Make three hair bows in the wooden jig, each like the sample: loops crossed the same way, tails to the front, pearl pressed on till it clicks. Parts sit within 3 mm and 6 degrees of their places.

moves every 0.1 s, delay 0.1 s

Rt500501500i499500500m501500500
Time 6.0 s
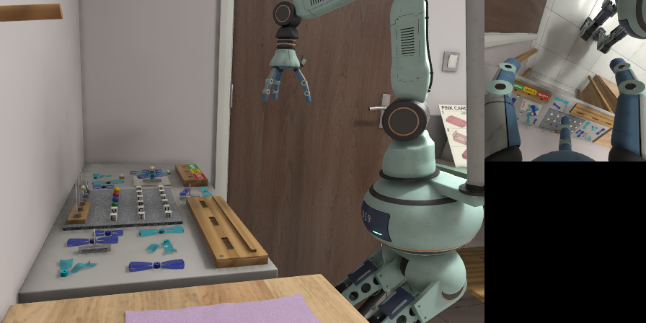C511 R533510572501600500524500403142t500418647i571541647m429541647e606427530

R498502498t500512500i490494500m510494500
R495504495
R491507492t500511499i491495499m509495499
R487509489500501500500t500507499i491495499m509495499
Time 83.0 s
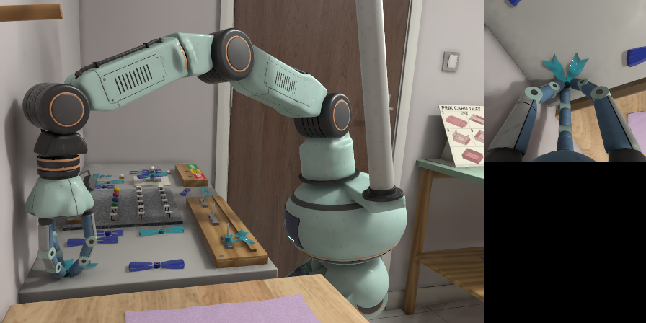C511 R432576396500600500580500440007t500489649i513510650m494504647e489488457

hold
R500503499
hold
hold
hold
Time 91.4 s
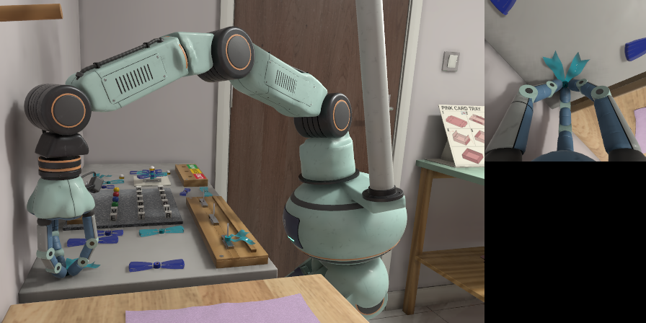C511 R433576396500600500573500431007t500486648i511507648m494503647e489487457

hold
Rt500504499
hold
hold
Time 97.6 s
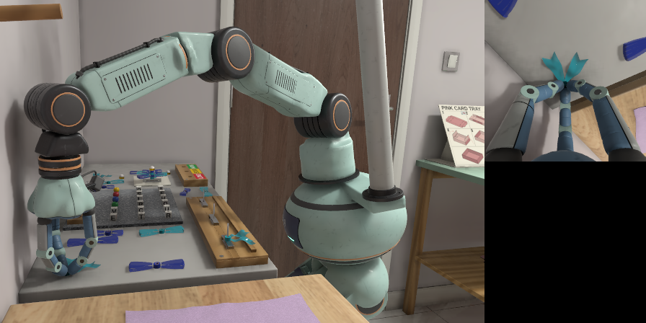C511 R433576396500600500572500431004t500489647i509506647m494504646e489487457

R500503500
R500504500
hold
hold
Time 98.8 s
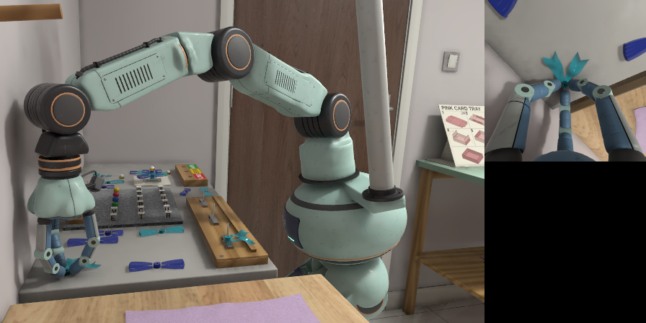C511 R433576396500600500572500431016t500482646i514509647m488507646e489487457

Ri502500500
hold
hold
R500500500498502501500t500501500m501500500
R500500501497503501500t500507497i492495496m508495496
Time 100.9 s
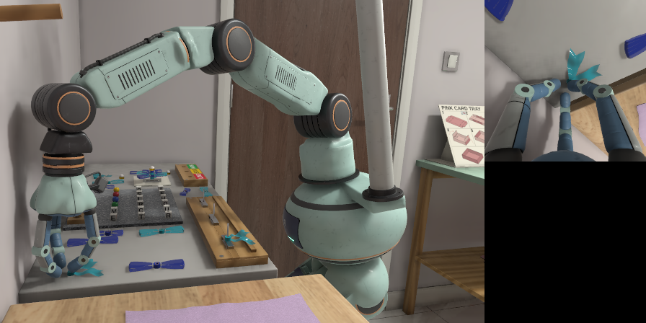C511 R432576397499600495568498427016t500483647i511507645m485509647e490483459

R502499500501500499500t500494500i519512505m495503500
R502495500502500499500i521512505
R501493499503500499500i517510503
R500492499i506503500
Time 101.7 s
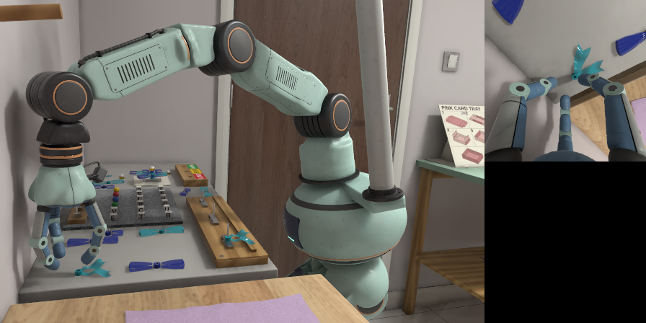C511 R433572397500600500568500427034t500477647i526515648m480511647e490484458

hold
hold
hold
hold
R500496500
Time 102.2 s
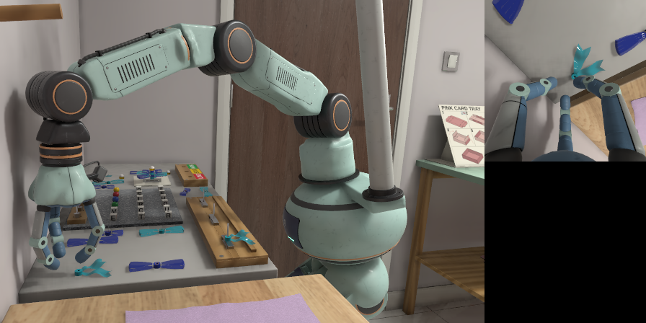C511 R433572397500600500568500427030t500477647i520512646m480511647e490484458

R501492501500502499500
R504491501500513499500
R506492501500526500500
R508497501500532500500
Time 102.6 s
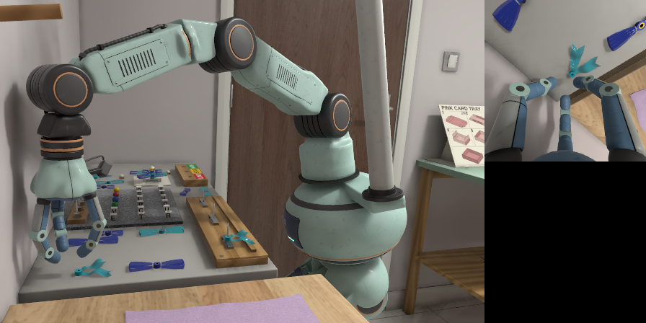C511 R434569397500600500558500418030t500477647i520512646m480511647e491482458

R508504501500534500500
R505509500500532500500
R503511500500526500500
R502510500500515499500
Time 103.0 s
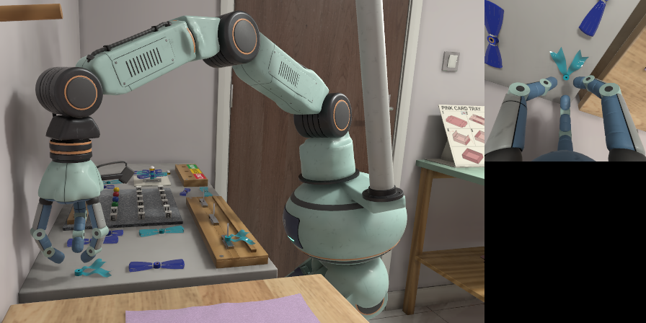C511 R437571397500600500514500401030t500477647i520512646m480511647e492479459

R501507500
R500503500500501500500
R500501500
hold
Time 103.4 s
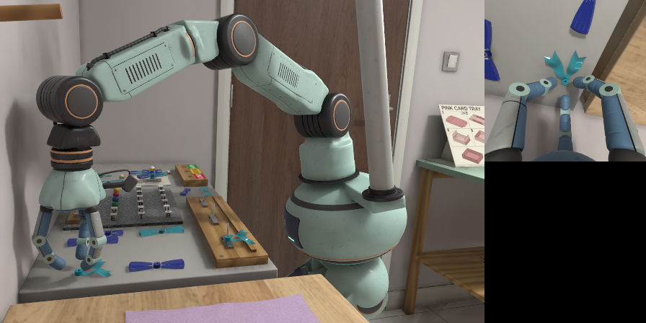C511 R437573397500600500505500400030t500477647i520512646m480511647e492481458

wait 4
R499505500
R499509500
R500510500
R500507500
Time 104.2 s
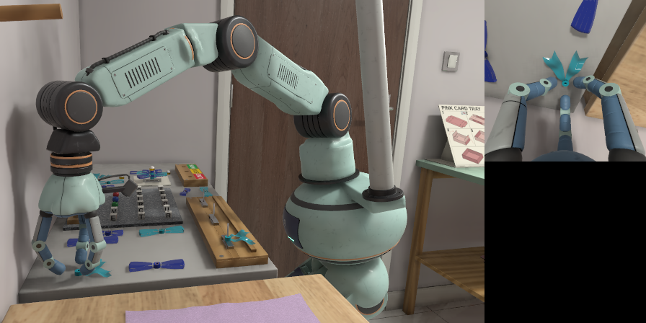C511 R437576397500600500505500400030t500477647i520512646m480511647e491482458

R500504500
hold
Rt500505500i496498500m504497500
hold
Rt500505500i496498500m504497500
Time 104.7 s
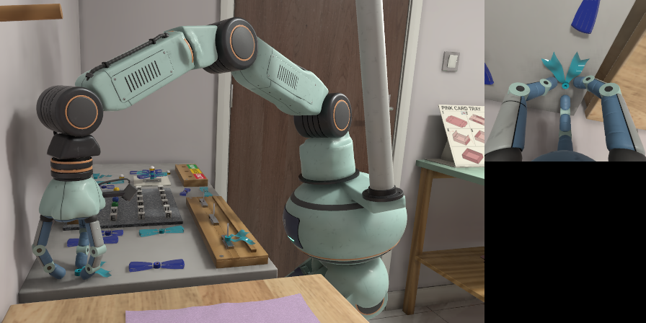C511 R437577397500600500505500400029t500477647i520511646m481511647e491483458

Rt500505500i496498500m505498500
Rt500505500i496497500m505498500
Rt500506500i496497500m505498500
Rt500507500i495497500m505497500
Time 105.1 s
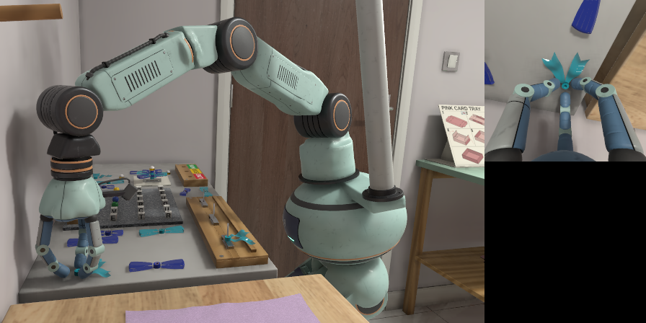C511 R437577398500600500505500400019t500483647i516510647m486508647e491483458

Rt500507499i494496499m505497500
Rt500508499i494495499m505497500
Rt500509498i493495498m505497499
Rt500509498i493494498m503498499
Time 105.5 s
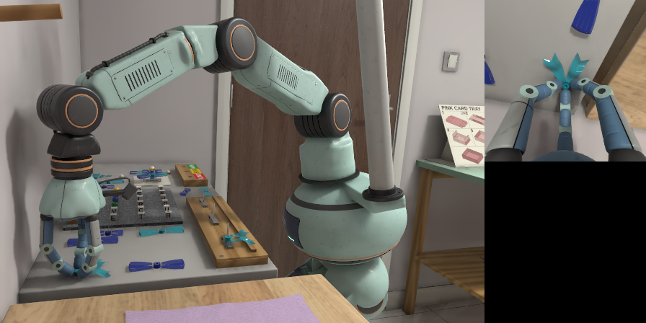C511 R437576398500600500505500400012t500486648i514509648m492505647e491483458

Rt500510498i492494498m500500499
Rt500504498i492494498
hold
Rt500507497i494495497m502499500
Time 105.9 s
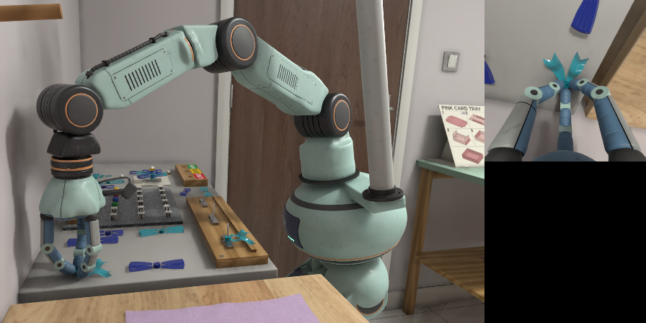C511 R437576397500600500505500400007t500489649i512509649m493504646e491482458

hold
Ri495496497
Rm501499499
hold
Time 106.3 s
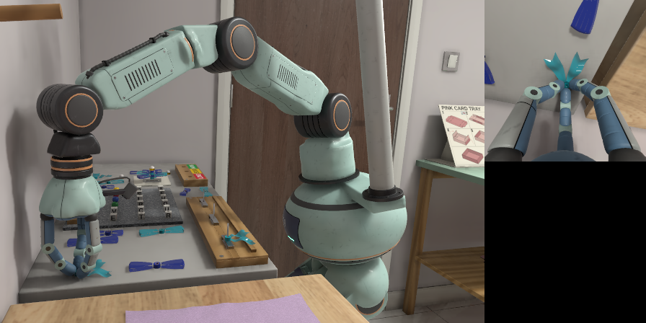C511 R437576397500600500505500400006t500490649i512509649m494504647e491482458

hold
R499501500
R499500500
R500499500
R500497500
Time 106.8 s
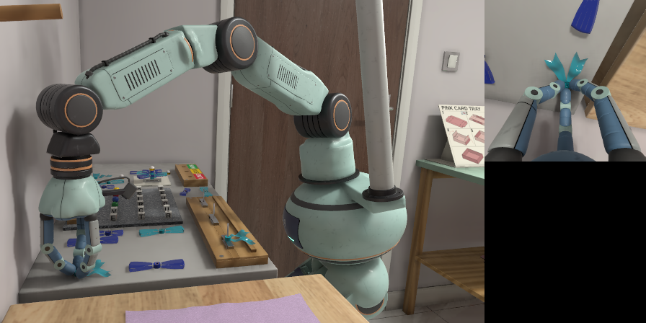C511 R437576397500600500505500400006t500490649i512509649m494504646e491482458

R500493500
R500490500
R500491500
R500493499t500504498i495494497
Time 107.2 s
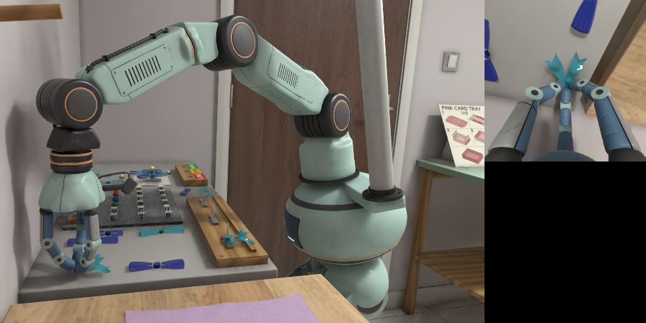C511 R437574398500600500505500400005t500491648i512509649m494504646e491481458

R500496499t500503498
R500498500
hold
hold
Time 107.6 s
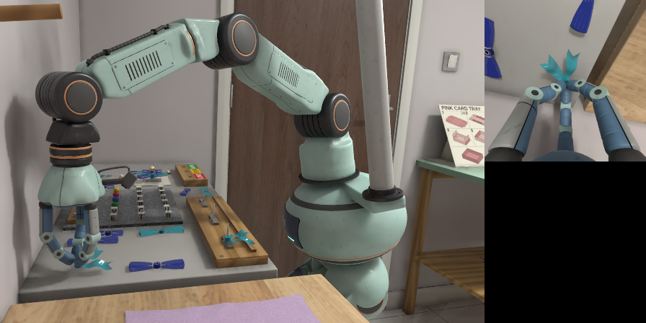C511 R437572397500600500505500400002t500493647i510506648m494505646e492480459

hold
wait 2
R500503500
R500505500
R500507500
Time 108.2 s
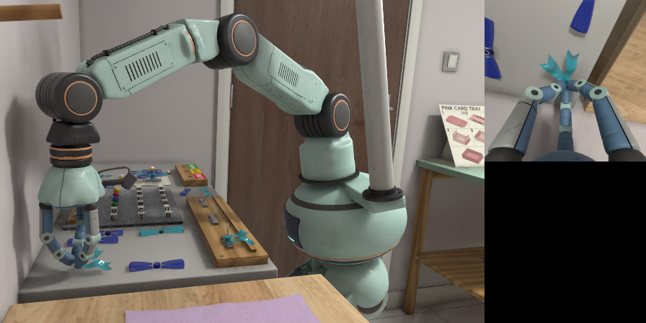C511 R437572397500600500505500400002t500493647i510506648m494505646e492480459

R500507500
R500506500
R500504500t500503499
Rt500499499i500500499m498500500
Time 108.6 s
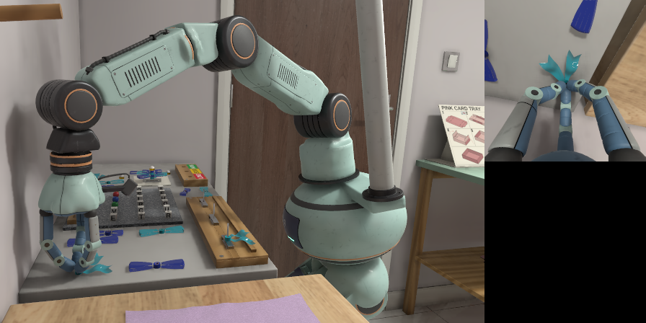C511 R437575397500600500505500400001t500493647i509505647m494505646e491482458

Rt500493500i505503500m493503501
Rt500489499i508504500m490504500
Rt500490500i507504500m491504500
hold
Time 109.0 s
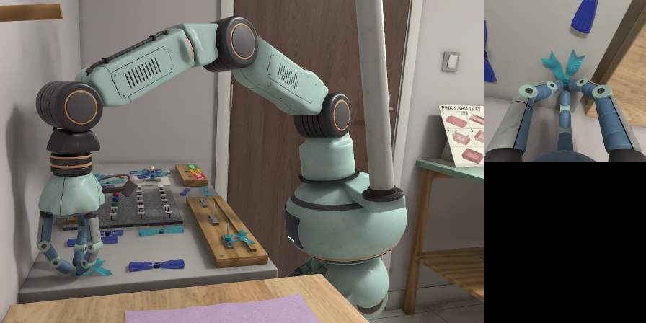C511 R437575397500600500505500400014t500485647i513507647m487507646e491482458

hold
hold
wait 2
R500497500t500496500i504502500m497502500
R500495500
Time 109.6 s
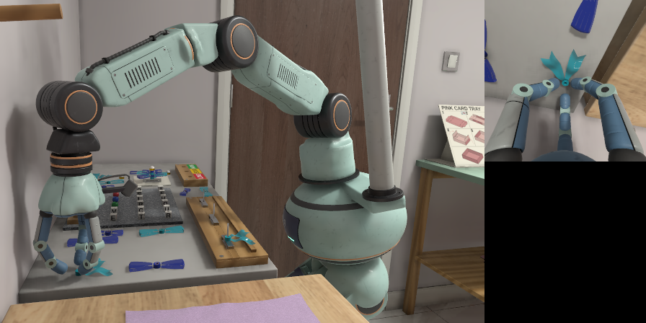C511 R437575397500600500505500400022t500481647i516509646m483509646e491482458

R500495500i503502500
R500496500
hold
hold
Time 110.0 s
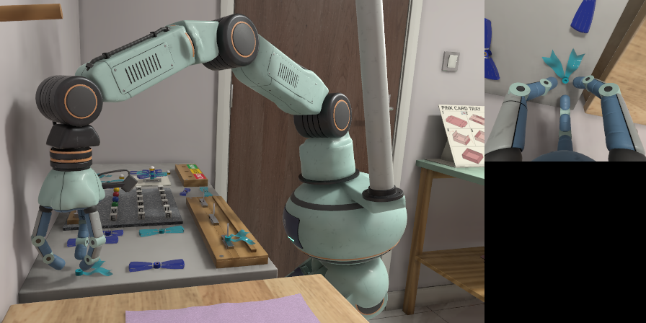C511 R437573397500600500505500400030t500477647i520511646m480511646e491481458

hold
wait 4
R501502500500497500500t500501500i499500500m501500500
R502505501500494500500
R502507501500494500500
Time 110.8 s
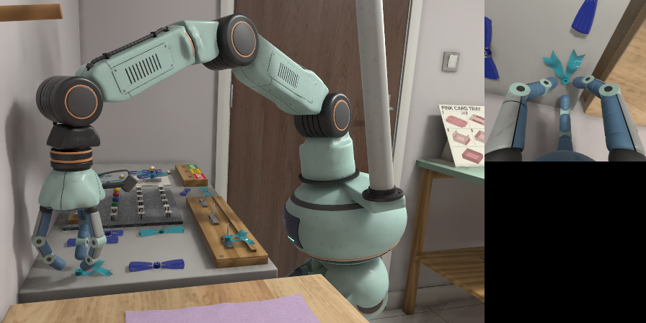C511 R437573397500600500508500400029t500478647i520511646m481511646e492481458

R501507500500496500500
R500506500
R500504500
hold
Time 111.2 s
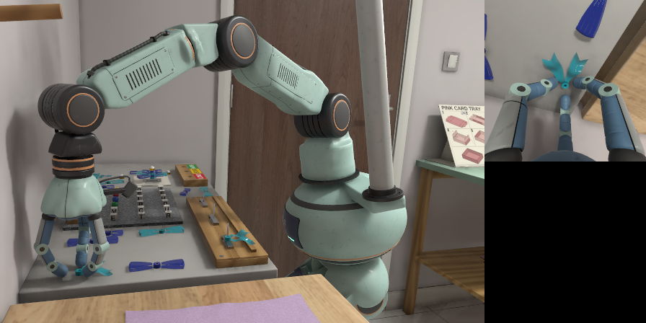C511 R437576398500600500513500401028t500478647i519511646m481511646e491482458

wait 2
Rt500505500i496497500m504498500
hold
Rt500505500i496497500m504498500
Rt500506500i495497500m504497500
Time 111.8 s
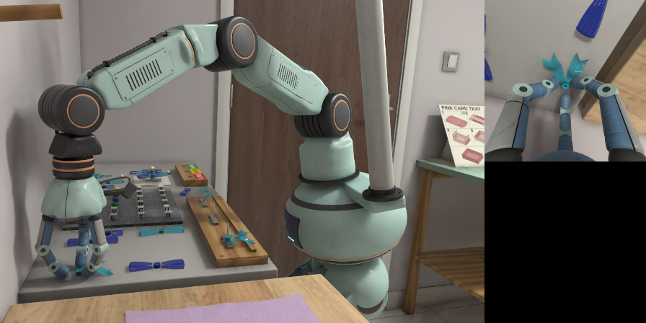C511 R437576398500600500513500401023t500481647i517510647m484510646e491482458

Rm504497500
Rt500507499i495497499m504497500
Rt500507499i494496499m504498500
Rt500507499i494495499m504498500
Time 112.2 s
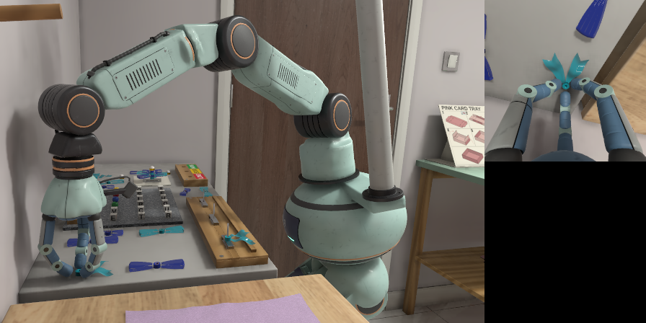C511 R437576398500600500513500401015t500485648i515510648m488507647e491482458

Rt500508499i494495499m504498500
Rt500508499i493493498m505497500
Rt500508498i492493498m505497500
hold
